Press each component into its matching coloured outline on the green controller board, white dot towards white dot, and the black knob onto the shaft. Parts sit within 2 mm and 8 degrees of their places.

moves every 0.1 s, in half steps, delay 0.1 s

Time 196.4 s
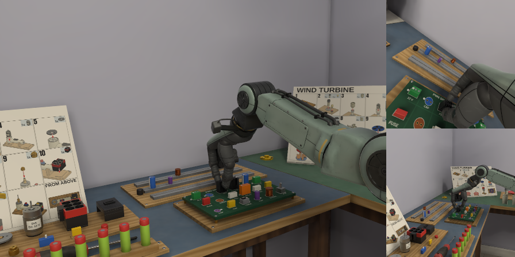C510 R521573467498600504457495590005t519539648i521573649m508554576r487551568e579535366

Rm500498508r500499506
Rt501499501i500501501m500496507r500499507
Rm500499507r500499506
Rm499501506r500499505
Rr500499503
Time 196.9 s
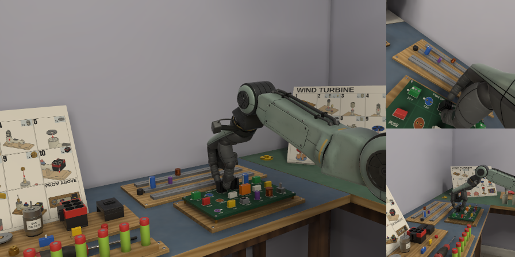C510 R521573467498600504457495590011t519535648i521578650m508552586r487549577e579535366

Rm500500502
R500496500
R500488500
R498474504
R491460511
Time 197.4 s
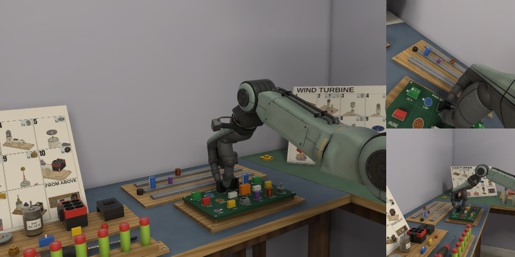C510 R521571467498600504457495590011t519535648i521577650m508552589r487548579e579535366

R478456531t500498500i499503500
R460462558
R449476577
R443492587
R441504587502500502500
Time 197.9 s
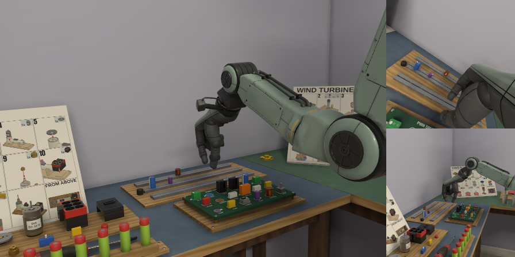C510 R511562481498600504457496590014t519533649i520580650m508552589r487548579e571531379

R441512587
R445518581
R450520573
R454522567504498502500
R460522560
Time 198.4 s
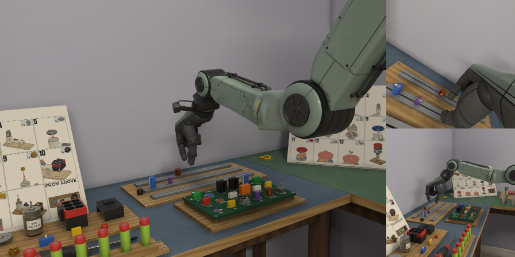C510 R496566504498600504457496590014t519533648i520580650m508552589r487548579e559518400

R467524550
R474524536
R485522523
R493516510
R500508502
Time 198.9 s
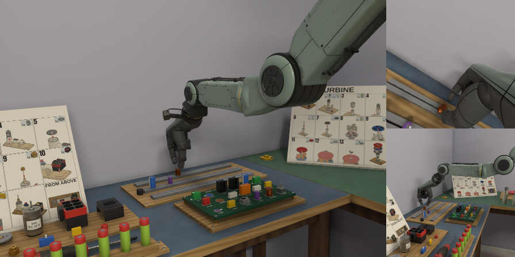C510 R489572514497600505456494590014t519533648i520580650m508552589r487548579e551506412

hold
R500500500
hold
R500508500
R500520500i500498500
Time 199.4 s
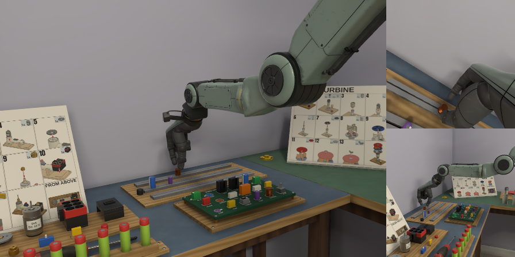C510 R489572514497600505456494590014t519533648i520580650m508552589r487548579e551506413

R500522500t500504500i501495500
R500518500t500505500i501494500
R500512500i501494500
Rt500504500i500494500
Rt500504500i500494500
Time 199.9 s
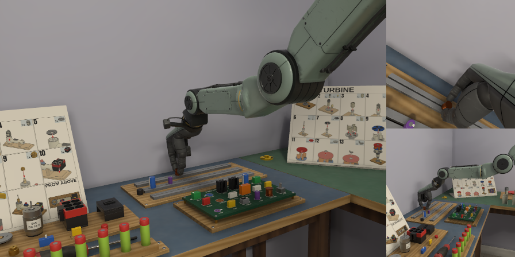C510 R489577515497600505456494590006t519537649i521573651m508552589r487548579e551505413

Rt500501500i500497499
R502496498t501506498i501493497m500500498r500500498
R502490498t501511496i502489495m500500496r500500496
R504478492t501513496i502488496
R509468477m500500496r500500496
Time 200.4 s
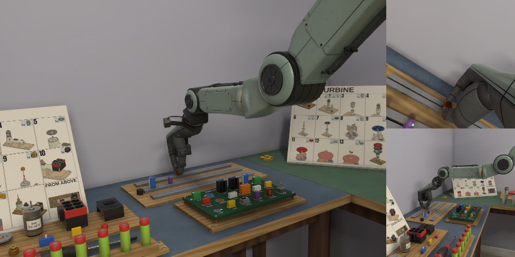C510 R489576514497600505456494590004t519538648i521570650m508552586r487548576e551506413

R518472459t502512497m500500496r500500497
R525480445500502500500m500500496r500500497
R528484440m500500496r500501497
R532488430500502500500
R537492418500504500500m500500496r500501497
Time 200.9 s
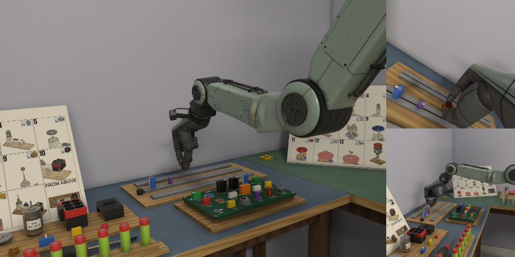C510 R495569501496600506457493590003t519539648i521570650m508553580r487549571e558518400

R542496408498504498500
R544496406498504498500m500501497r500501498
R544500406498504500500
R544504406498504500500r500502499
R544506406498504498500
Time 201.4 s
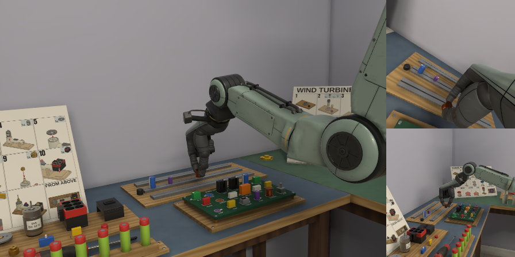C510 R507568476496600507461492592004t519539648i521570650m508554576r487550568e569531378

R544508406498504498500
R539510416498504500500
R532512430
R523516451
R512518475
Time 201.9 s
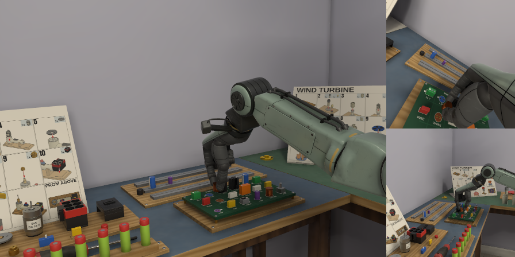C510 R517570454497600507464492593004t519539648i521570650m508554576r487552568e582536357

R505512490
R502506496498500498500
hold
hold
R498502504494500500500
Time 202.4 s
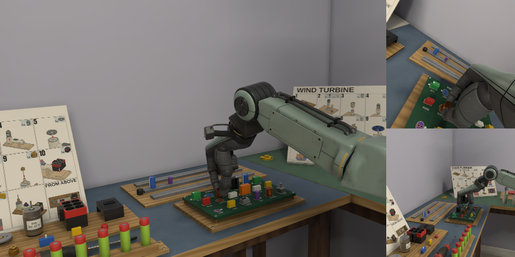C510 R519572452497600506464494593004t519539648i521570650m508554576r487552568e584537354

R498502506490502499500
R500504504
R500504502498500500500
R500506500t504512497
R500506500
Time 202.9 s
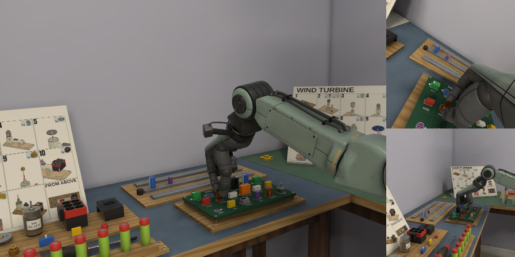C510 R518573452498600501464498593004t519539648i521570650m508554576r487552568e583536357

R500506500
R500506500
hold
hold
R500502500500502500500t502517495i502485495
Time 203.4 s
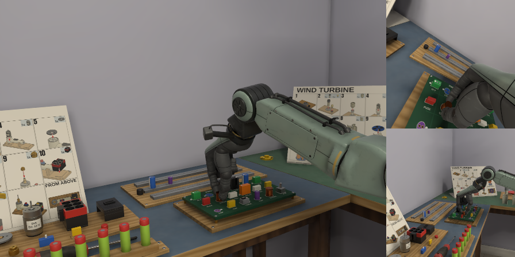C510 R518574452498600501464498593004t520539648i521570650m508554576r487552568e583536356

R500502500500506500500t503530488i505472488m500500502r500499501
R500508500t505542480i508461479m500500501
R500514500t506542480
R500522500i507460478m500500499r500501499
R500530500t508541480i508460478
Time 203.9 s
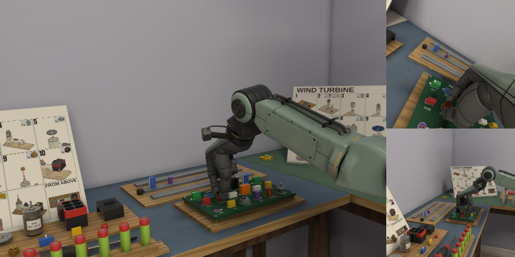C510 R518575452497600502467498594002t518540648i522570650m508554577r487551569e583536356

R500534500t507541480i508459477
R500536502
hold
hold
R500524500
R500514500
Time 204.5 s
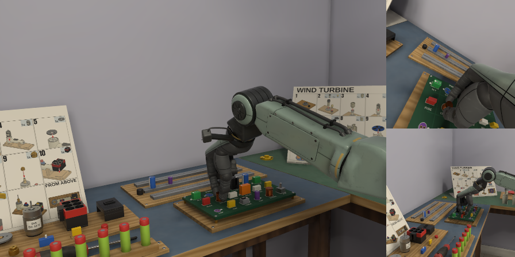C510 R518575452497600502467497594002t518540647i522569649m508554576r487552568e583536356

R500506502
R500500500
R500498500
hold
hold
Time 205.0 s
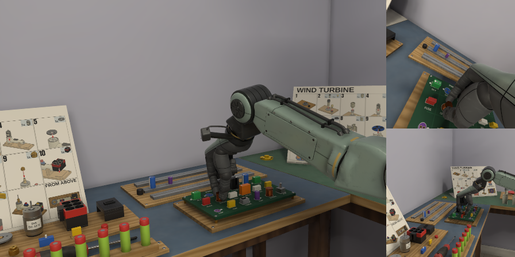C510 R518575452498600501467498594002t518540648i522569650m508554576r487552568e583537356

Rt503522492i503478491
Rt500501500i500499500
Rt500499500i500501500
hold
Rt500500499i500500499
Ri500500499
Rt501496500i500505500m500500501r500500501
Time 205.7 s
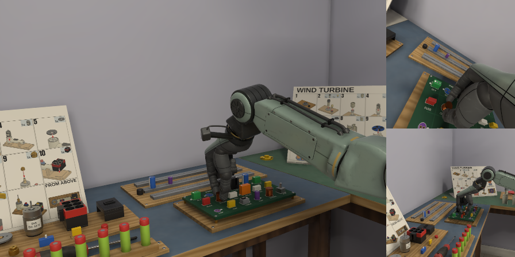C510 R518575452498600501467498594006t517537648i521571650m508554576r487552568e583536356

R500500500i499507500m500499506r500498505
Rt502497501m500499505r500497508
Rt501500501m500499509r500497508
Ri500500501r500499506
Rm499500506r500500504
